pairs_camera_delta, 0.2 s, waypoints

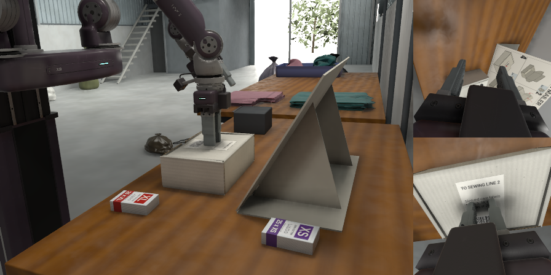R 14 4 891, 5 96 26, -38 26 -89, 26. L 48 -148 1109, 56 83 -1, 72 -50 -47, 60. Base. Camera 330, -4 -96 -27

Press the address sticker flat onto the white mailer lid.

R: position x=-16 y=-10 z=+4 rotation rx=-0.1 ry=+0.0 rz=+0.0 | L: position x=+2 y=+0 z=+0 rotation rx=+0.3 ry=-0.6 rz=+0.1 | base forward=+0 left=+0 turn_left=+0.0
